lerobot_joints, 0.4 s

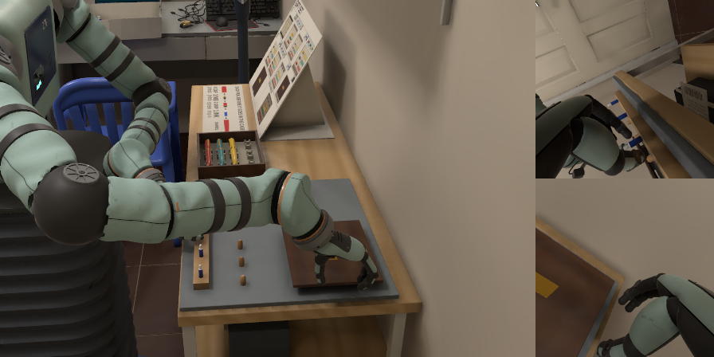R joints 51 65 -58 86 69 -52 67, 579 -331 54, 0 17 -99, 99 -14 -2, 49, tips 13 8 105, 20 70 105, 5 71 106. L joints 45 15 -85 107 -8 -61 16, 353 -144 38, 89 -16 -43, 18 98 0, 10, tips 13 -23 104, 13 -55 105, 5 -37 62. Torso joints 285. Base. Camera 392 -1082 661, 8 87 -48, 100 -9 0
{"right_j1.pos": 51.2, "right_j2.pos": 65.2, "right_j3.pos": -58.4, "right_j4.pos": 86.2, "right_j5.pos": 69.4, "right_j6.pos": -51.5, "right_j7.pos": 66.9, "right_grip.pos": 61, "right_thumb_x.pos": 12.8, "right_thumb_y.pos": 8.4, "right_thumb_z.pos": 104.6, "right_index_x.pos": 19.8, "right_index_y.pos": 70.1, "right_index_z.pos": 105.0, "right_middle_x.pos": 5.1, "right_middle_y.pos": 70.5, "right_middle_z.pos": 105.6, "left_j1.pos": 45.3, "left_j2.pos": 15.5, "left_j3.pos": -85.2, "left_j4.pos": 106.6, "left_j5.pos": -8.3, "left_j6.pos": -61.4, "left_j7.pos": 16.1, "left_grip.pos": 13, "left_thumb_x.pos": 12.7, "left_thumb_y.pos": -23.1, "left_thumb_z.pos": 104.4, "left_index_x.pos": 12.7, "left_index_y.pos": -54.7, "left_index_z.pos": 104.9, "left_middle_x.pos": 5.2, "left_middle_y.pos": -36.9, "left_middle_z.pos": 62.1, "t1.pos": 284.9, "forward.pos": 0.0, "left.pos": 0.0, "turn_left.pos": 0.0}

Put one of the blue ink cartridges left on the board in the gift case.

{"right_j1.pos": 51.2, "right_j2.pos": 65.2, "right_j3.pos": -58.4, "right_j4.pos": 86.3, "right_j5.pos": 69.3, "right_j6.pos": -51.5, "right_j7.pos": 67.0, "right_grip.pos": 61, "right_thumb_x.pos": 12.8, "right_thumb_y.pos": 8.2, "right_thumb_z.pos": 104.6, "right_index_x.pos": 19.8, "right_index_y.pos": 70.3, "right_index_z.pos": 105.0, "right_middle_x.pos": 5.1, "right_middle_y.pos": 70.6, "right_middle_z.pos": 105.5, "left_j1.pos": 45.4, "left_j2.pos": 15.5, "left_j3.pos": -85.2, "left_j4.pos": 106.6, "left_j5.pos": -8.3, "left_j6.pos": -61.4, "left_j7.pos": 16.1, "left_grip.pos": 4, "left_thumb_x.pos": 12.7, "left_thumb_y.pos": -29.2, "left_thumb_z.pos": 104.5, "left_index_x.pos": 12.7, "left_index_y.pos": -50.7, "left_index_z.pos": 104.9, "left_middle_x.pos": 5.1, "left_middle_y.pos": -36.8, "left_middle_z.pos": 62.1, "t1.pos": 284.9, "forward.pos": 0.0, "left.pos": 0.0, "turn_left.pos": 0.0}
